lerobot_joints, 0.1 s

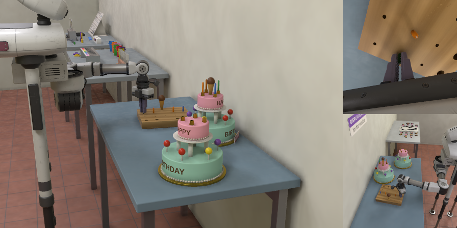R joints -91 95 87 106 84 92 131, 625 301 54, 0 0 -100, 56 -83 0, 7. Torso joints 551. Base. Camera 147 -1759 709, 28 91 -30, 96 -29 0
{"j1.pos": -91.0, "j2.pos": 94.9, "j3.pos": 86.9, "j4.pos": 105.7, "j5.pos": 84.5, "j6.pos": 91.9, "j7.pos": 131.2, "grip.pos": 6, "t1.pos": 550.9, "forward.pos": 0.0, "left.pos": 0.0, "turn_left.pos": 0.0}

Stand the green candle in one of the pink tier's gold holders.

{"j1.pos": -90.9, "j2.pos": 96.6, "j3.pos": 84.7, "j4.pos": 105.1, "j5.pos": 82.3, "j6.pos": 93.5, "j7.pos": 131.4, "grip.pos": 0, "t1.pos": 551.0, "forward.pos": -0.1, "left.pos": 0.0, "turn_left.pos": 0.0}
